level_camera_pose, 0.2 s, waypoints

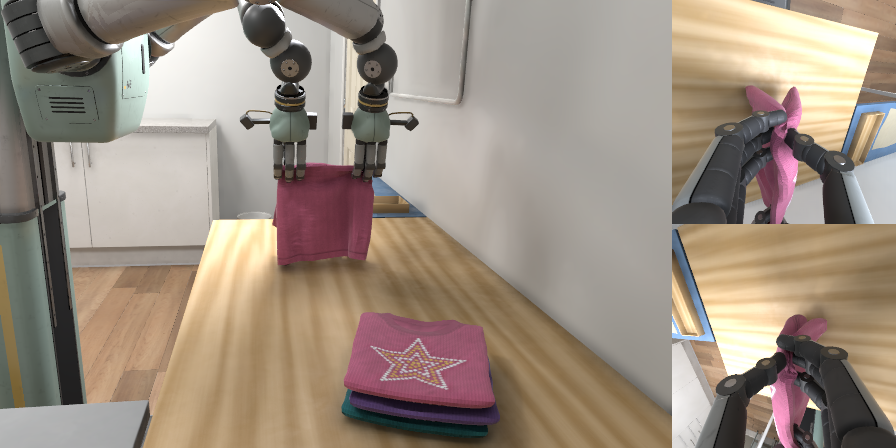R 67 186 1102, -4 94 35, 12 35 -93, 2, tips 0 -5 142, 23 1 144, 0 14 147, -23 6 144. L -95 188 1083, -5 94 35, -12 -35 93, 5, tips 0 8 143, 23 -6 144, 0 -14 147, -23 -8 145. Base. Camera 398, 1 27 96, 100 -3 0
R517547526496594535512535407002t500500500i500500500m500500500r500500500 L476547521495594535488465593005t500500500i500500500m500500500r500500500 B500500500

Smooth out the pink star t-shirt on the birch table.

R517546526496594535512535407001t500510495m500488496r500498500 L476547521495594535488465593000t500488494i500502499m500510497r500504499
